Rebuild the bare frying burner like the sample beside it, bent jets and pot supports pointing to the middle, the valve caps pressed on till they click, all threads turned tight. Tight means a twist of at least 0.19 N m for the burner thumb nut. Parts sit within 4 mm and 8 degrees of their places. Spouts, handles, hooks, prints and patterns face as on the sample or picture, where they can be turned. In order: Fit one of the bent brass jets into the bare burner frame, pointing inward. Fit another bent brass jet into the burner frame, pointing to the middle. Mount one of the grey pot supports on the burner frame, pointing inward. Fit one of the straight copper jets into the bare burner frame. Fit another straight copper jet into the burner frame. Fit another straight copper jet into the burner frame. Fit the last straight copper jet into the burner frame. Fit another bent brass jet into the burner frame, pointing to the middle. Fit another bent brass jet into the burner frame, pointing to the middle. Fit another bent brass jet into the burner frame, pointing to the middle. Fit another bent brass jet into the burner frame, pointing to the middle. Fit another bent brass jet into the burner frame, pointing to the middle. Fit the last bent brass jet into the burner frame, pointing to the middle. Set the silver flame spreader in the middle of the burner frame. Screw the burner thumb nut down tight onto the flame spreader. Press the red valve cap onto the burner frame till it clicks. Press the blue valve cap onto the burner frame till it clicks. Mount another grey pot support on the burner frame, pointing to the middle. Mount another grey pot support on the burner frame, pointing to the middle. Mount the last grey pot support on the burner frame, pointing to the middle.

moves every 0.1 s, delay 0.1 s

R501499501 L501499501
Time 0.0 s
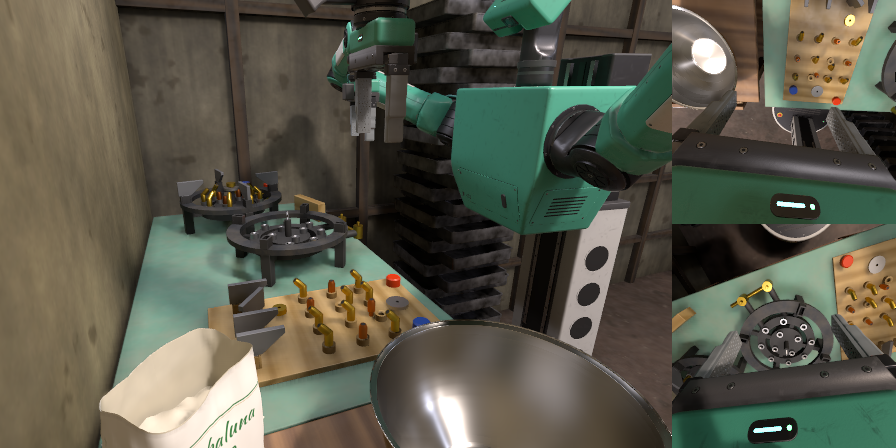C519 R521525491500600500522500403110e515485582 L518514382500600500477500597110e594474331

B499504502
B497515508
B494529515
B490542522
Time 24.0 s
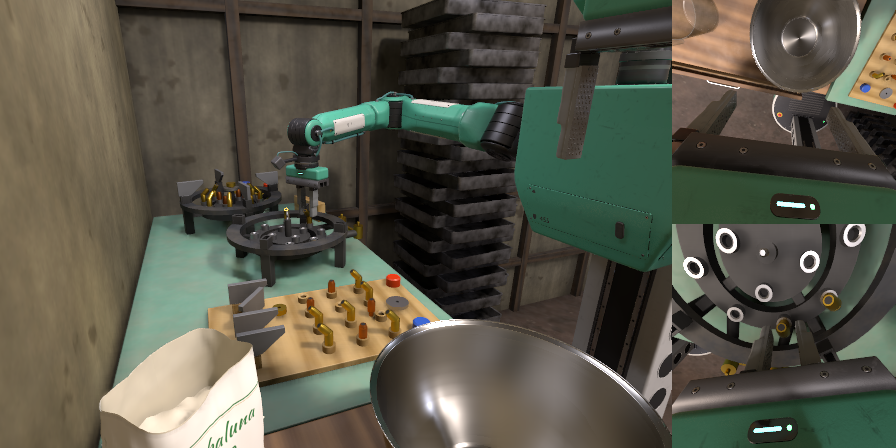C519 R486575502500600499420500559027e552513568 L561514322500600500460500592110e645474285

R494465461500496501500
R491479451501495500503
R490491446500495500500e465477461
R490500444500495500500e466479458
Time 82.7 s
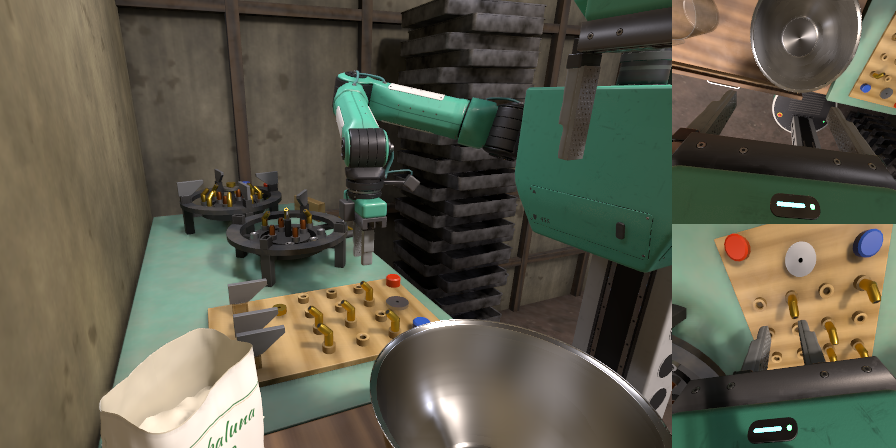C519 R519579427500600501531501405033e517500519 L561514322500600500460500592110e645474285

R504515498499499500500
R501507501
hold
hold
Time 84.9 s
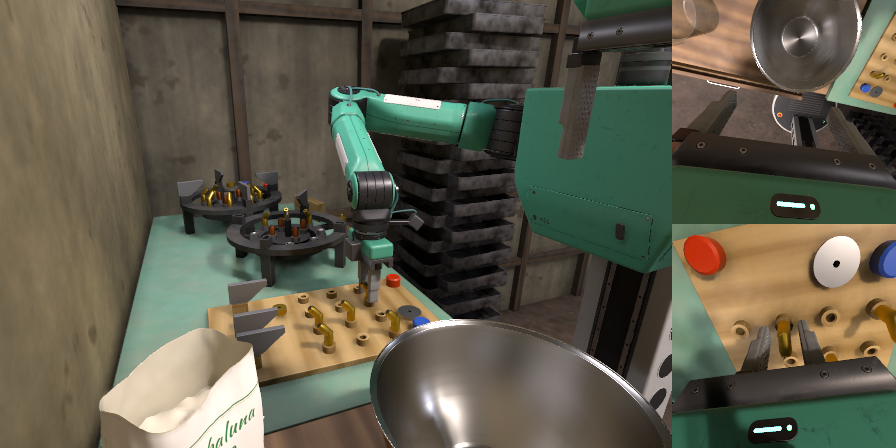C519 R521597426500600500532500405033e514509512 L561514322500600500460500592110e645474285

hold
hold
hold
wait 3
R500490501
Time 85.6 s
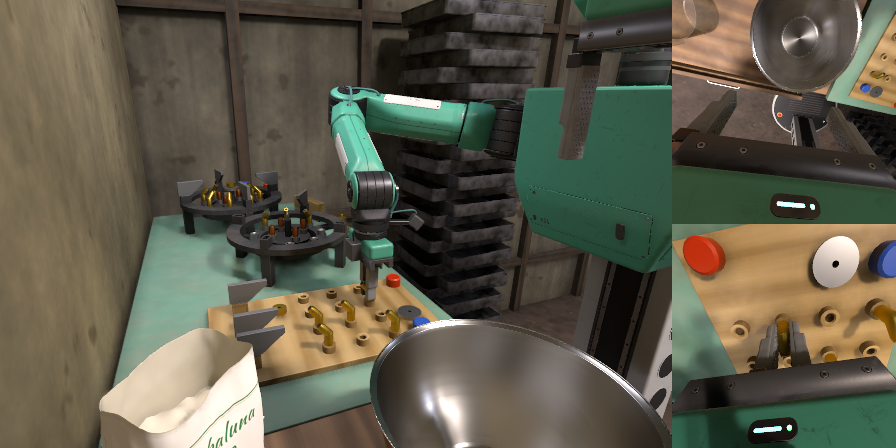C519 R521596425500600500532500405013e514509512 L561514322500600500460500592110e645474285

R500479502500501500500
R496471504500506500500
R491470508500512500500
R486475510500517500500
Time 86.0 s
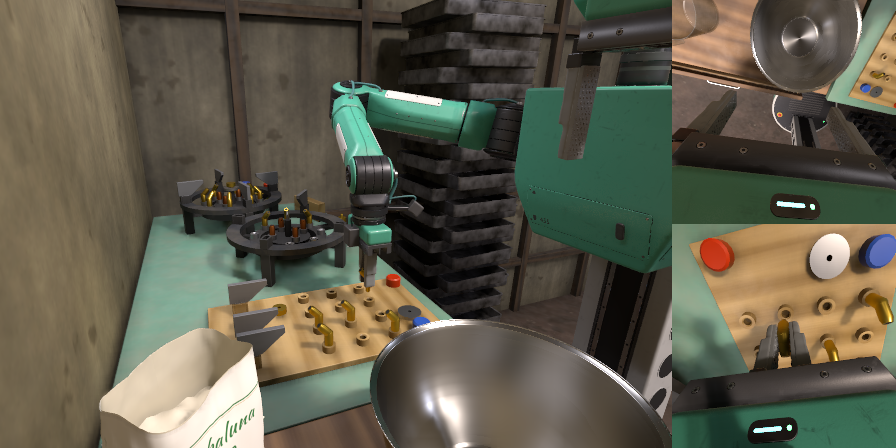C519 R519588426500600500527500404013e515506515 L561514322500600500460500592110e645474285

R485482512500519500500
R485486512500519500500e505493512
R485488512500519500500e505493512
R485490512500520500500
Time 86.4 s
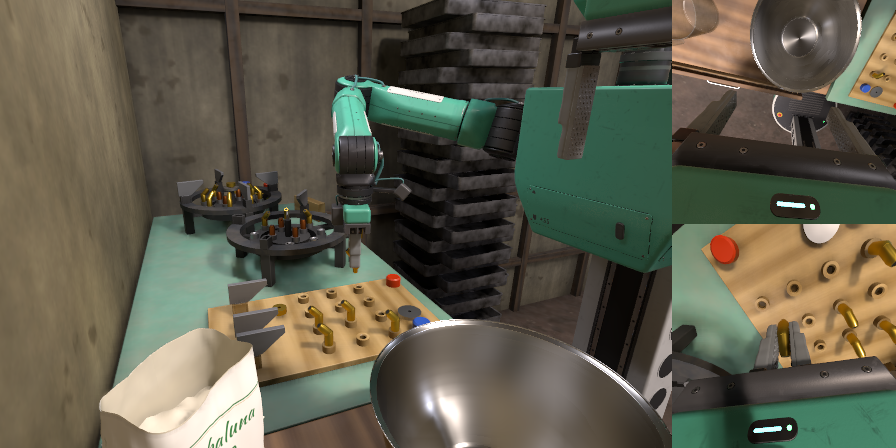C519 R513580431500600500500500400013e518503521 L561514322500600500460500592110e645474285

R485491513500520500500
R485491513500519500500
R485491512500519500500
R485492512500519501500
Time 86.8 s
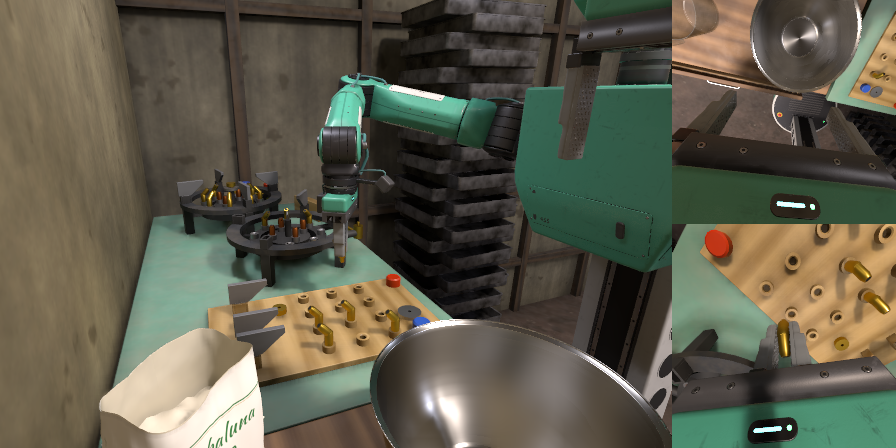C519 R506577436501600500472500404013e520501526 L561514322500600500460500592110e645474285

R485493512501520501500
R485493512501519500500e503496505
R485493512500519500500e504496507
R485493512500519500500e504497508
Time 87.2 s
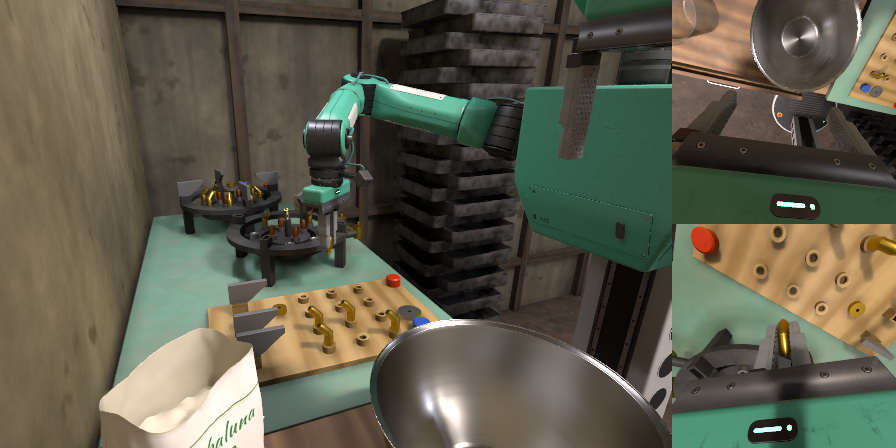C519 R500574441500600500446501416013e522501529 L561514322500600500460500592110e645474285

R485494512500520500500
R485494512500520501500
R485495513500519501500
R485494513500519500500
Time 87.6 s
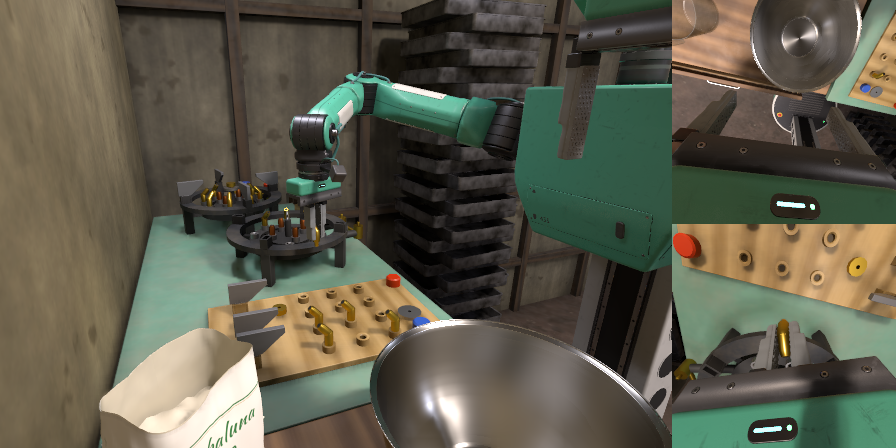C519 R493572446500600500424500435013e523500532 L561514322500600500460500592110e645474285

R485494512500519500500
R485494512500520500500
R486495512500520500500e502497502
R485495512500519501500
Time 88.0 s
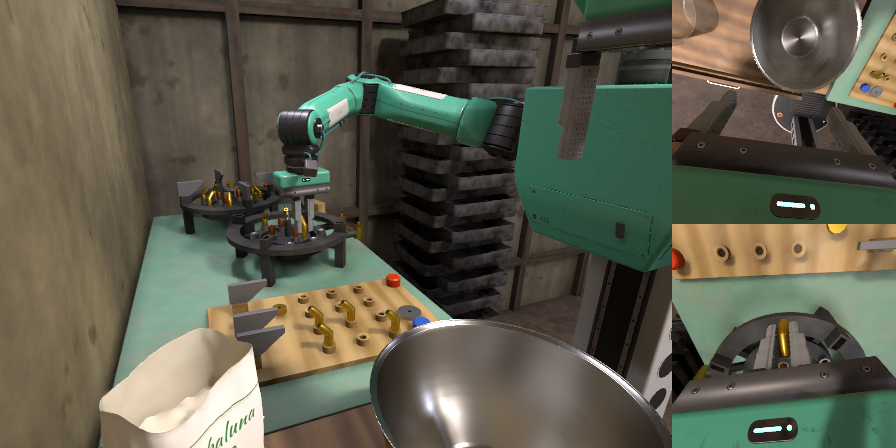C519 R486570451501600500409500459013e525500535 L561514322500600500460500592110e645474285

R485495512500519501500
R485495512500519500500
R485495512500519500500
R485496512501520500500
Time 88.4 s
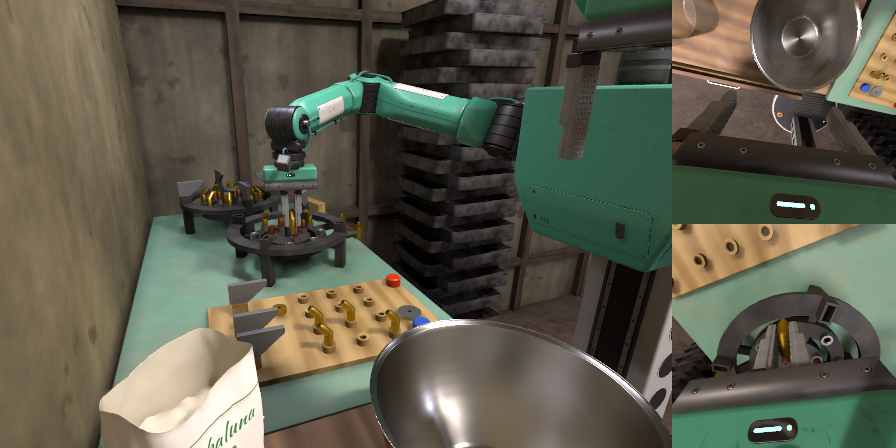C519 R480568456501600499401500486013e526500536 L561514322500600500460500592110e645474285

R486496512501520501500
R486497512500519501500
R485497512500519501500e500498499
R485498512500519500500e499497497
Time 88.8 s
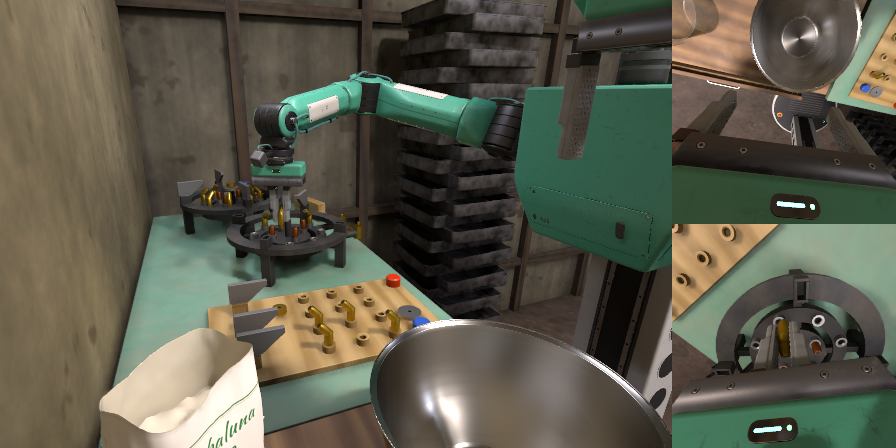C519 R473567461500600500401500515013e526500537 L561514322500600500460500592110e645474285

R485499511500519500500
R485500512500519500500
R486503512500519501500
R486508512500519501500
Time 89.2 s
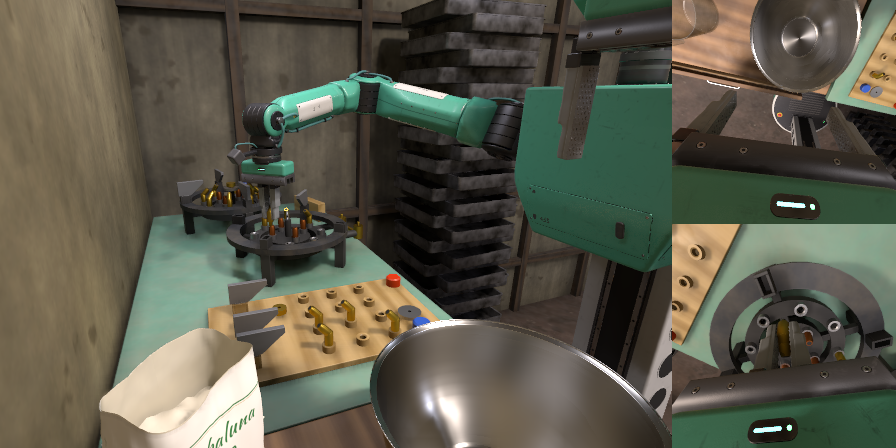C519 R466567466500600499409501542013e526499537 L561514322500600500460500592110e645474285

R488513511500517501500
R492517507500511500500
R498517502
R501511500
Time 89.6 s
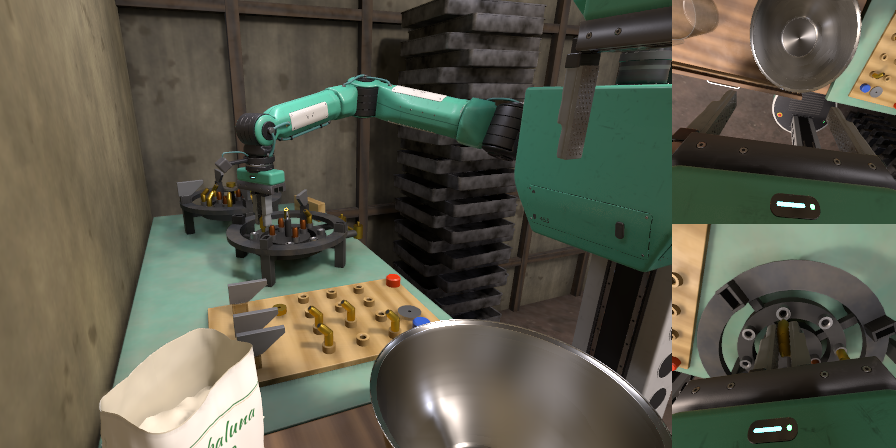C519 R462574470500600499419501559013e526502537 L561514322500600500460500592110e645474285

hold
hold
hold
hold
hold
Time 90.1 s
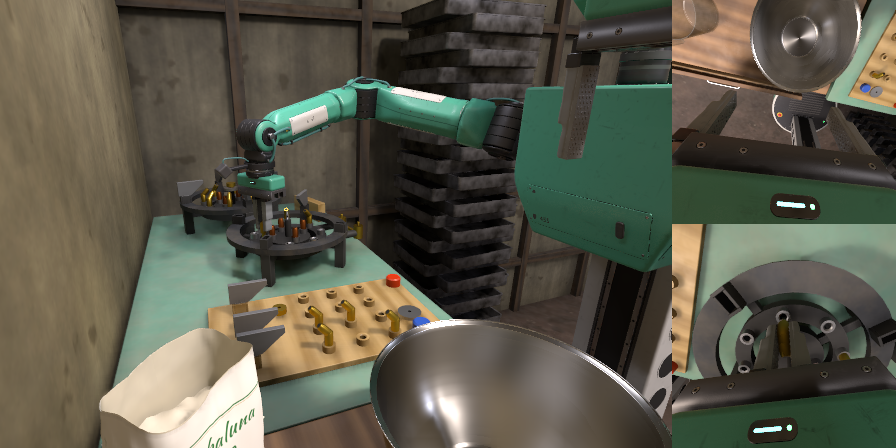C519 R462576470500600499419500559013e525503537 L561514322500600500460500592110e645474285

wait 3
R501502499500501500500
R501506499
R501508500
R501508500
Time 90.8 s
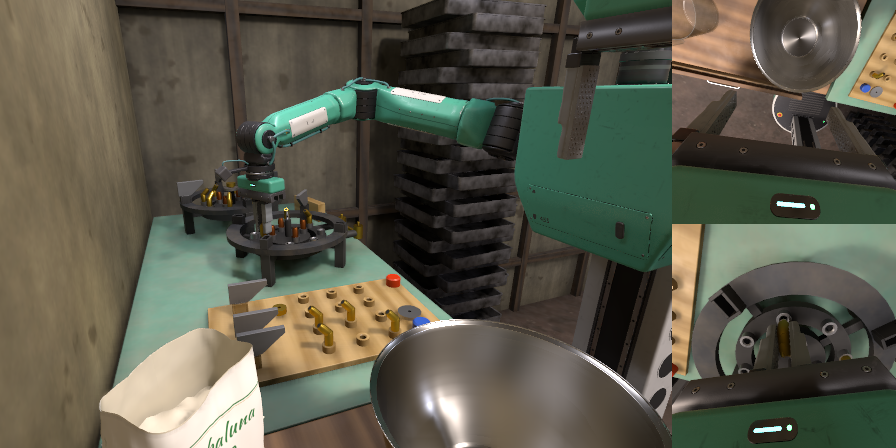C519 R462578469500600499420500560013e525504536 L561514322500600500460500592110e645474285

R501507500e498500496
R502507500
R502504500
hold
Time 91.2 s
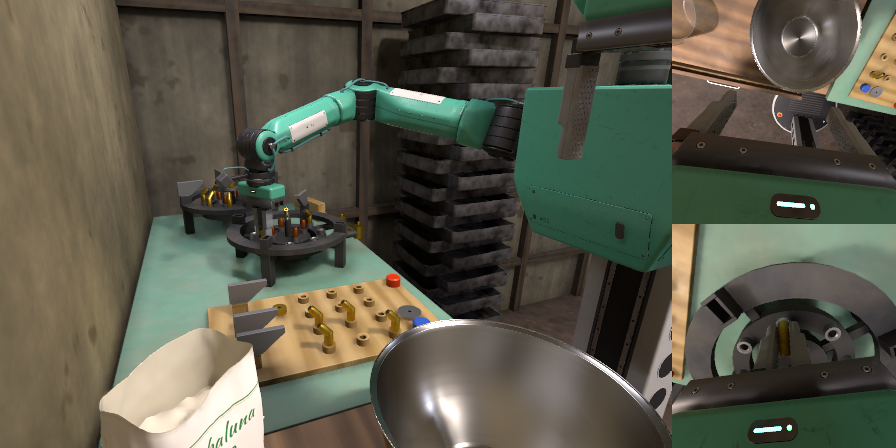C519 R462581470500600500420500560013e524504536 L561514322500600500460500592110e645474285

R501499500
hold
R501499500500500500514
hold
hold
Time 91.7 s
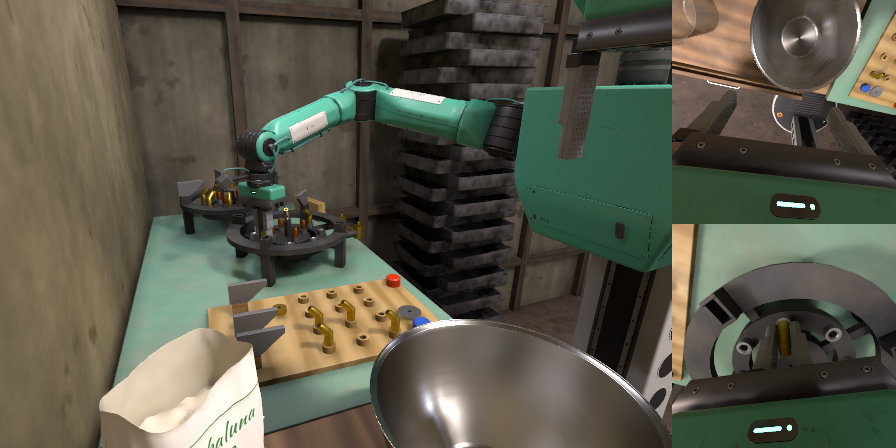C519 R462581470500600499420500560026e524504536 L561514322500600500460500592110e645474285

hold
R501498500
R501490500
R501479500
R502465497
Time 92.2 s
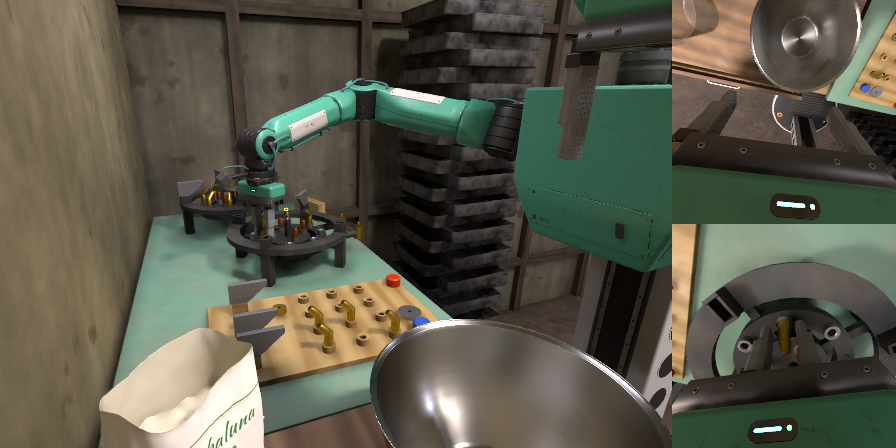C519 R462579469500600499420500560027e524504536 L561514322500600500460500592110e645474285

R505458492500502500500
R512464477500506500500
R520477463500510500506e494484481
R525491454500512500500e491486475
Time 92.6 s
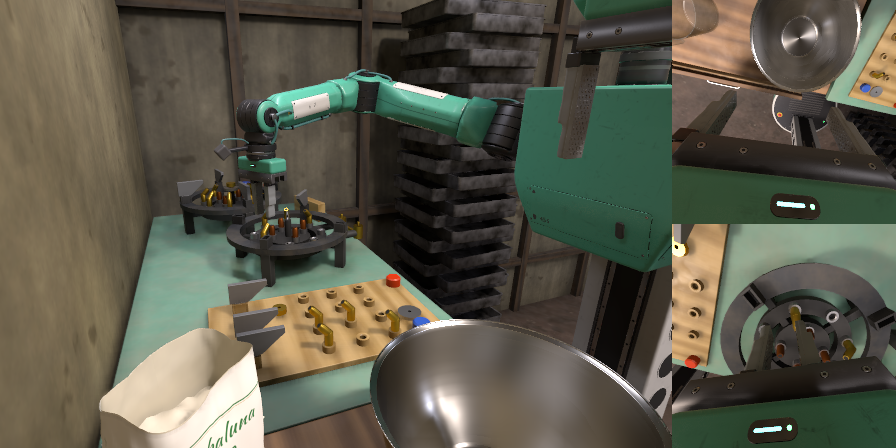C519 R465565463500600499423501564027e525499535 L561514322500600500460500592110e645474285

R525499452500513500500e489490472
R526507452500512500500e488494469
R526510452500512500500
R525511453500512500500
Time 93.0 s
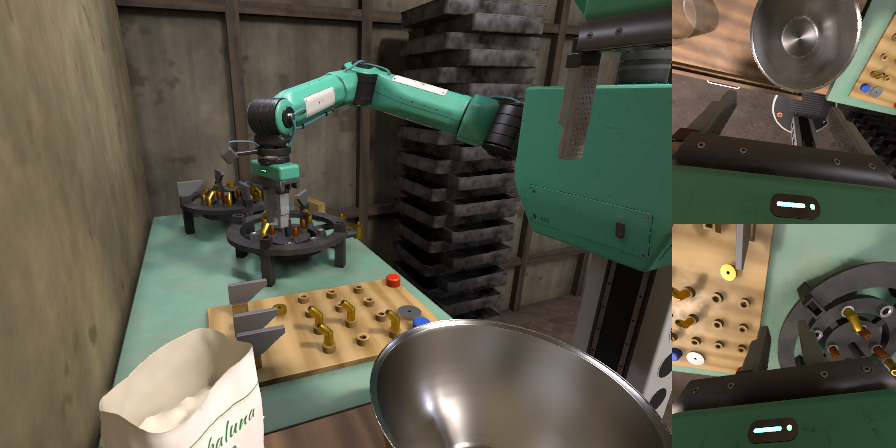C519 R475565443500600500436500577033e521494524 L561514322500600500460500592110e645474285

R525511453500512500500
R525513453500513500500
R525514453499513500500e491499459
R525515454499512500500
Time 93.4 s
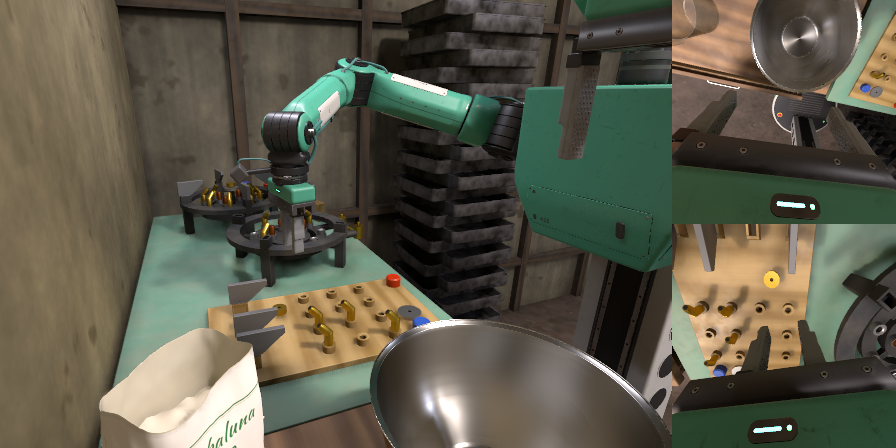C519 R485571423500600500452500587033e517493510 L561514322500600500460500592110e645474285

R525517456499511500500
R522519461500510500500
R517520469500509500500
R510520482
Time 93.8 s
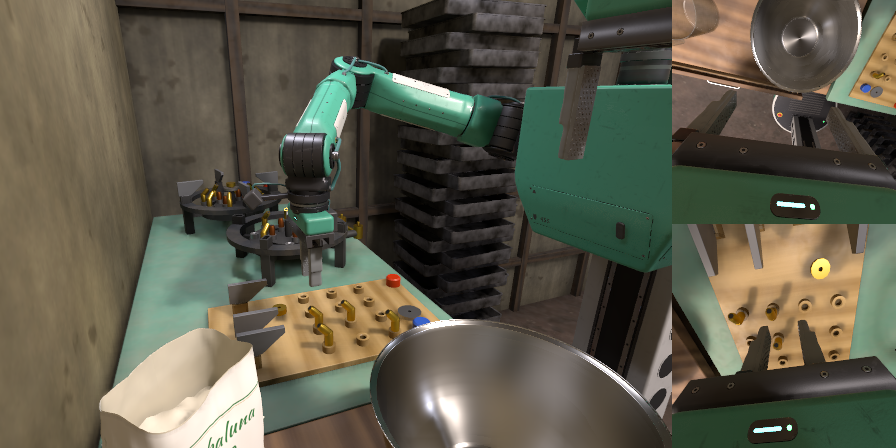C519 R494578405500600500466500594033e514494493 L561514322500600500460500592110e645474285

R504516494
R501509501
hold
hold
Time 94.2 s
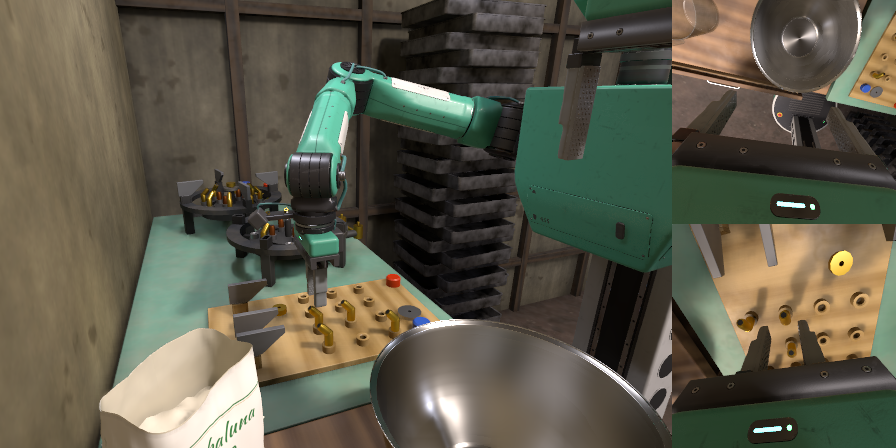C519 R496584402500600500469500595033e513497487 L561514322500600500460500592110e645474285

hold
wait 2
R500499502
hold
hold
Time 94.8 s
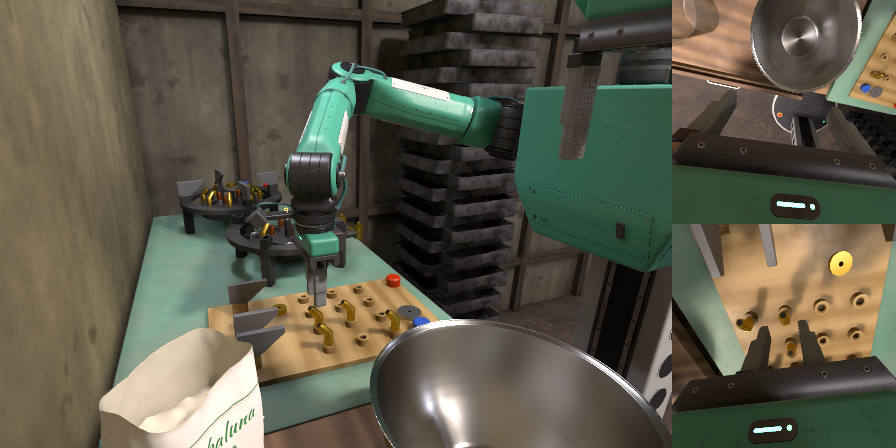C519 R496584402500600500468500595033e513497488 L561514322500600500460500592110e645474285

hold
R501508502
R501518502500500501500
R501523502e498509495
R501522501
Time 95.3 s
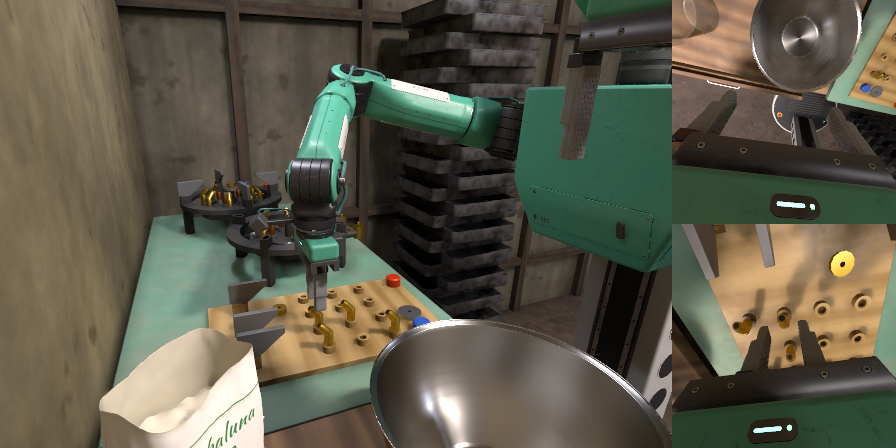C519 R496588402500600500468500595033e512499487 L561514322500600500460500592110e645474285

R501517500
R500511500
R500505501
hold
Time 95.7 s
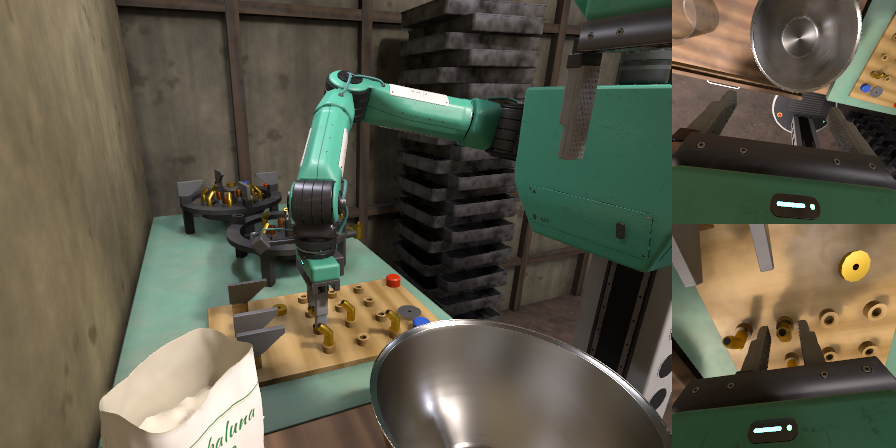C519 R496596402500600500468500595033e512502485 L561514322500600500460500592110e645474285

hold
R501499501499500500466
hold
R500499501
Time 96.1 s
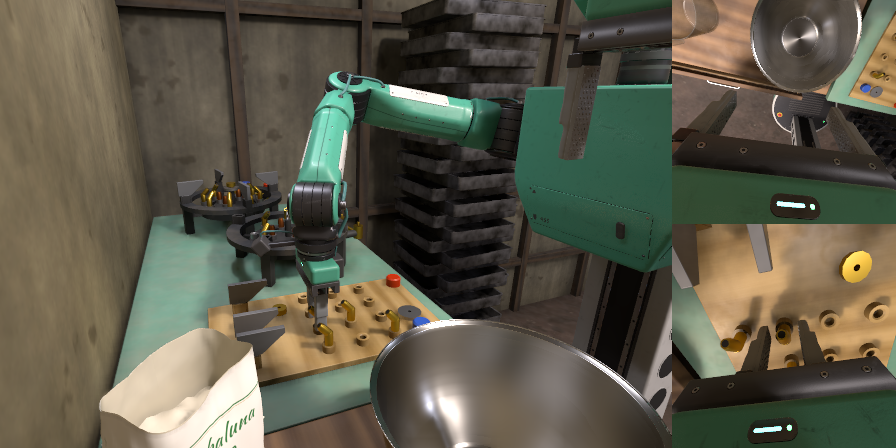C519 R496596402500600500468500595027e512502486 L561514322500600500460500592110e645474285

hold
hold
hold
R501488501
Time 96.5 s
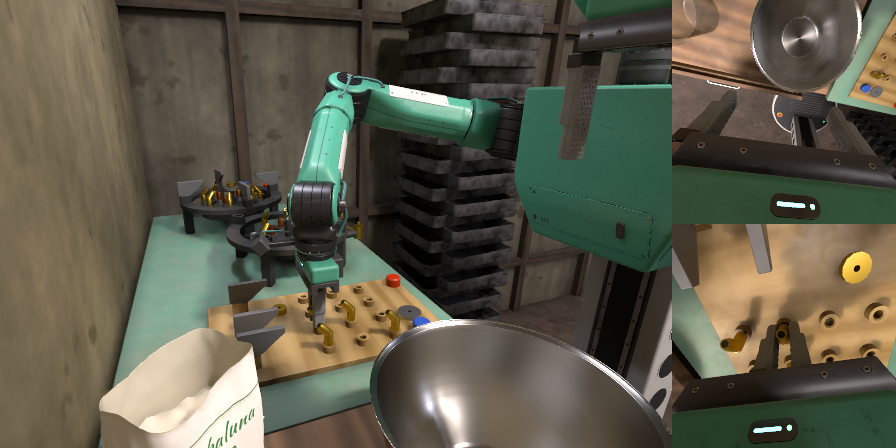C519 R496596402500600499468501595013e512503486 L561514322500600500460500592110e645474285

R500477502
R498468507500495500500
R496466512501488500500
R493469516500483500500
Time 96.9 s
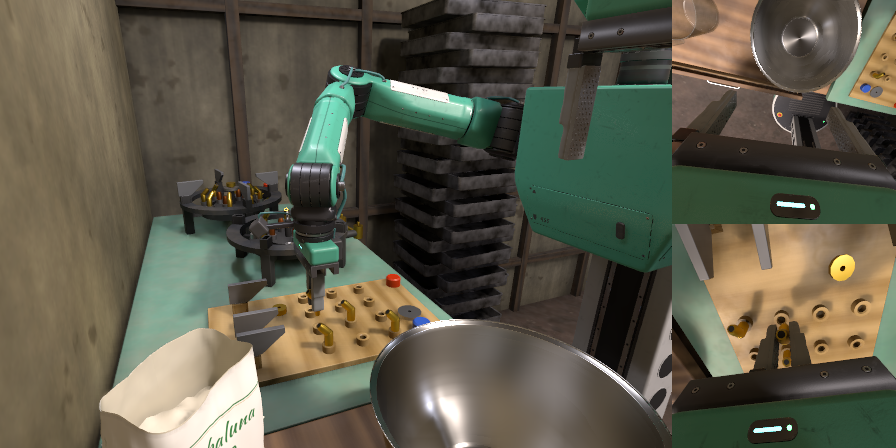C519 R495587404500600499464500593013e512499488 L561514322500600500460500592110e645474285

R491477518500482500500
R490484520500481500500
R491487520501481500500
R491489520500480500500
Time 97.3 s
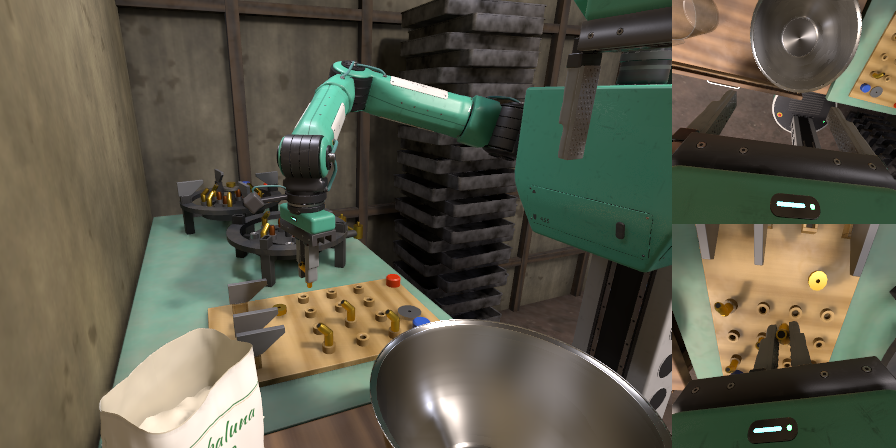C519 R491578411500600499440500580013e514496497 L561514322500600500460500592110e645474285

R491490519500480500500e502500515
R491491519500481500500e502499513
R491491519501481500500
R491492520501481500500
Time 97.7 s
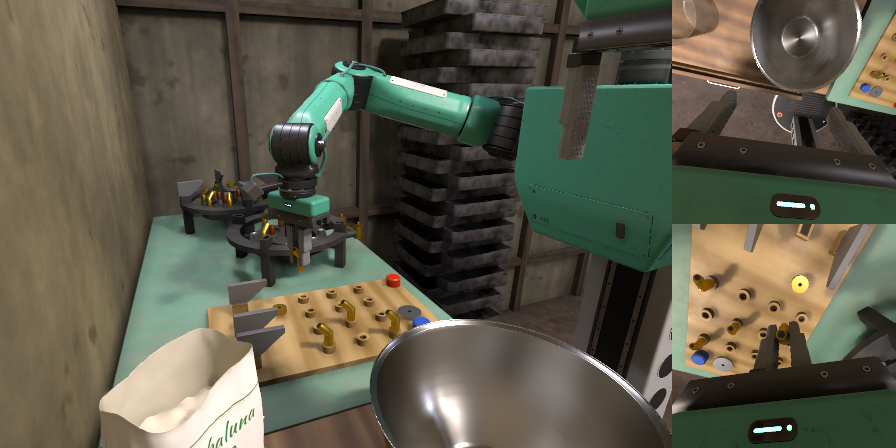C519 R487574419500600499420500560013e515495504 L561514322500600500460500592110e645474285

R491493520500480500500
R491493520500480500500
R491494519500480500500
R491494519500481500500
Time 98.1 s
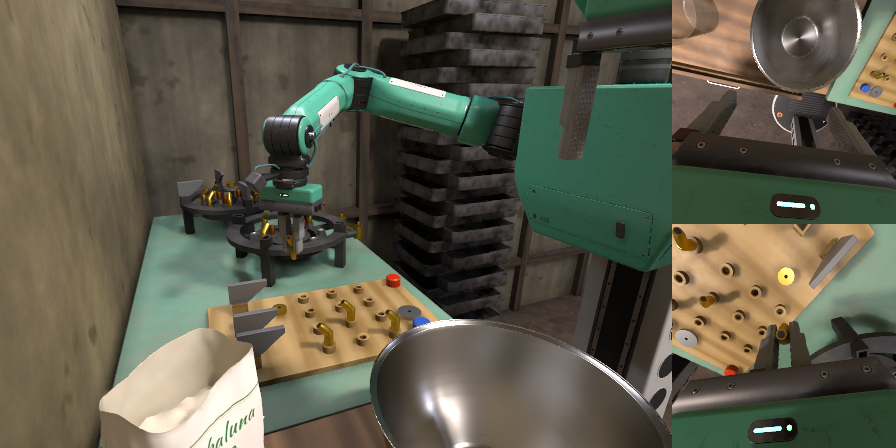C519 R483571427500600500406500534013e516496511 L561514322500600500460500592110e645474285

R492494519500481500500
R491494519500480500500
R491495519500480500500
R491495519501481500500
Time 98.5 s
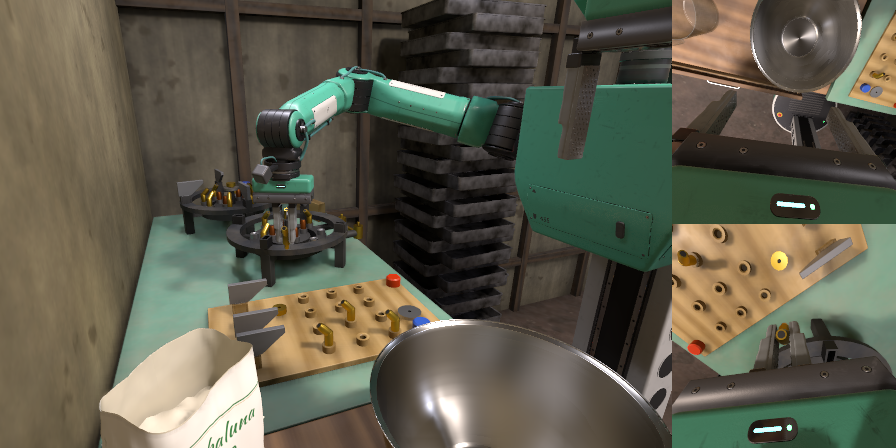C519 R479569435500600500400500506013e518498518 L561514322500600500460500592110e645474285

R491495519501481500500e504500510
R491494519500480500500
R491494519500480500500
R491494520500480500500
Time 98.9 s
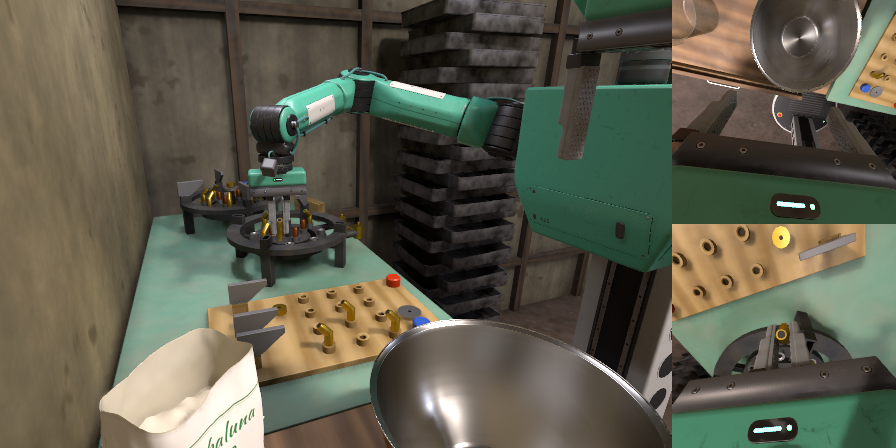C519 R475567443500600500403500477013e520498523 L561514322500600500460500592110e645474285

R491495519500481500500
R491495519500481500500
R491495519500480500500
R492495519500480500500
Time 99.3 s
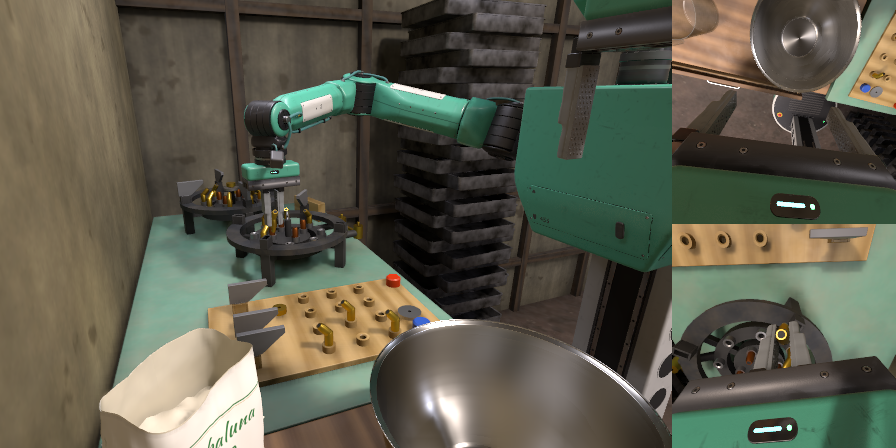C519 R471566451500600500413500451013e521500528 L561514322500600500460500592110e645474285

R492495519500480500500
R491495519501481500500e503500506
R491495519501481500500e503501506
R491495519500480500500e503501506
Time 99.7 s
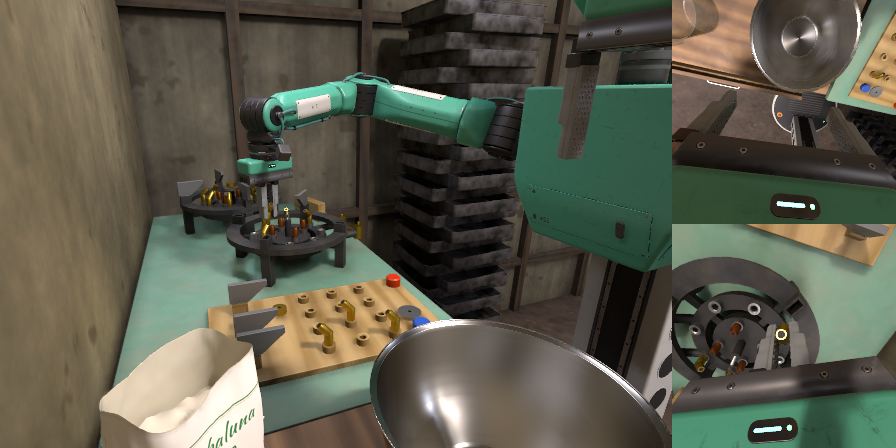C519 R467564459500600500430500428013e523501532 L561514322500600500460500592110e645474285

R491496519500480500500
R491497519500480500500
R492498519500480500500
R491498519500480501500
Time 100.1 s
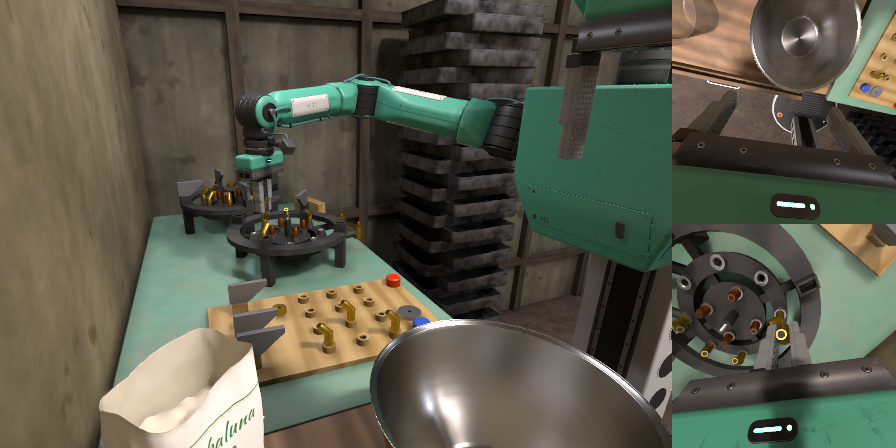C519 R463563467500600500455500411013e525502536 L561514322500600500460500592110e645474285

R491499519500481501500
R492501519500481500500
R492502518500481500500
R491504518500480500500
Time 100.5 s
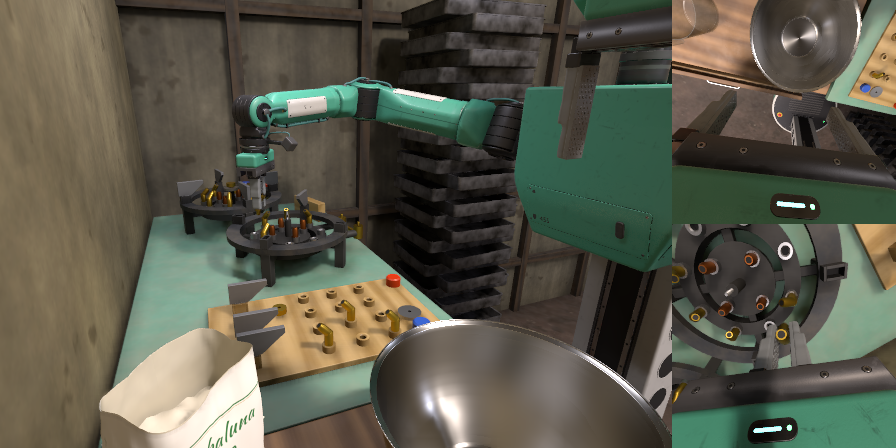C519 R459563475499600499481499402013e526504539 L561514322500600500460500592110e645474285

R492507518500480500500
R493516518501482500500
R494523515501484500500e499507500
R496524509500490500500e498505498
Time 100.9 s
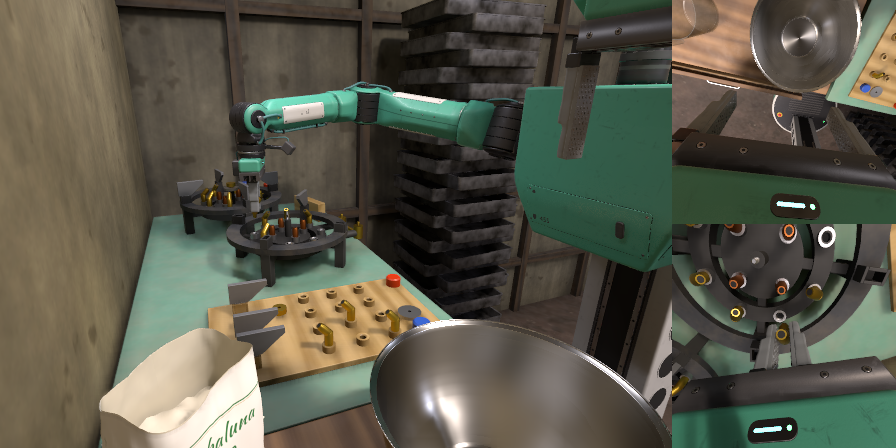C519 R455569482500600500509500400013e527507541 L561514322500600500460500592110e645474285

R499520503e498506498
R501511501
hold
hold
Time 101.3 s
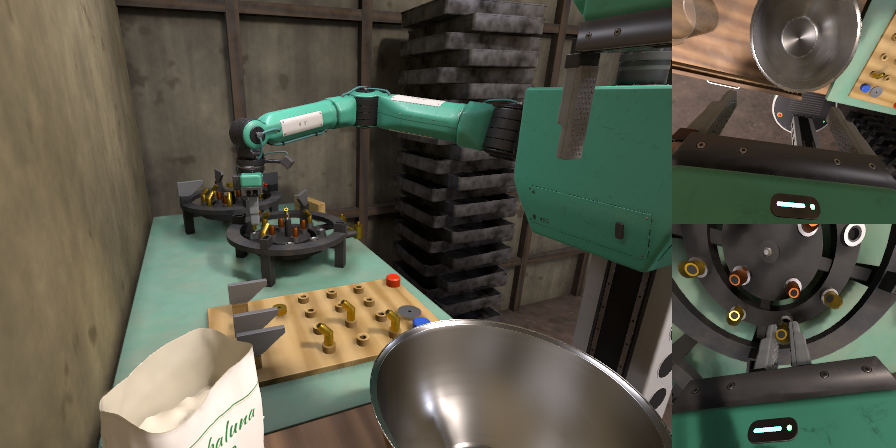C519 R454576484500600499515499401013e527509542 L561514322500600500460500592110e645474285

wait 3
R501499499
R501498498
hold
hold
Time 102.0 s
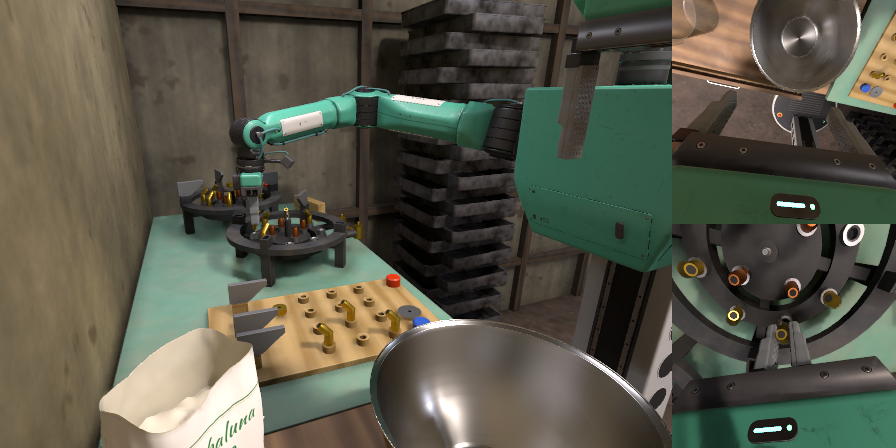C519 R454576483500600499514499401013e527509541 L561514322500600500460500592110e645474285

hold
R501503500
R501507500
R501508500
R501507500
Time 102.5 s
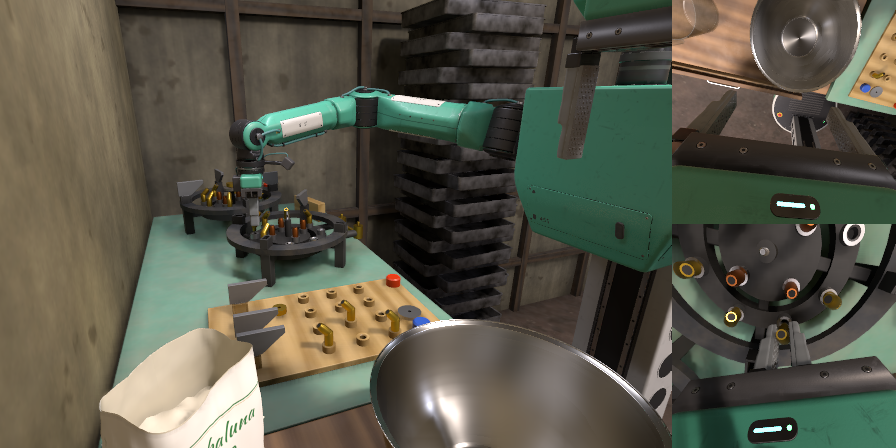C519 R454577483500600499514499401013e527510541 L561514322500600500460500592110e645474285

R501507500
R501508500
hold
hold
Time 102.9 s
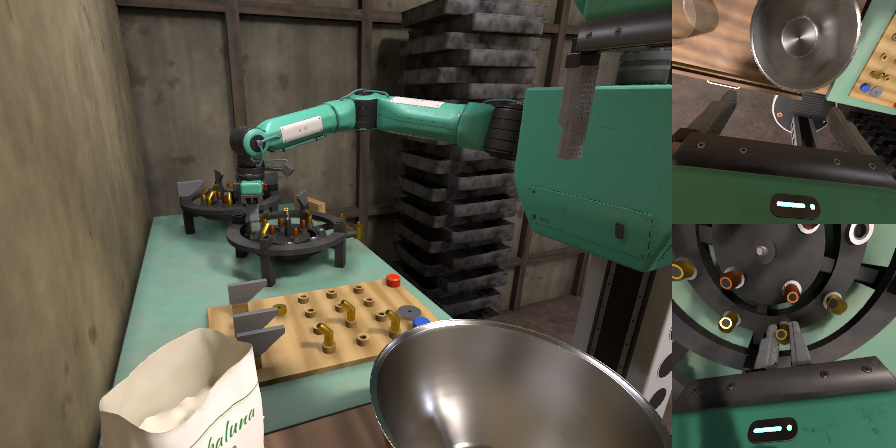C519 R454581483500600499514499401013e526511541 L561514322500600500460500592110e645474285

R502500500
hold
R501500500500500500514
hold
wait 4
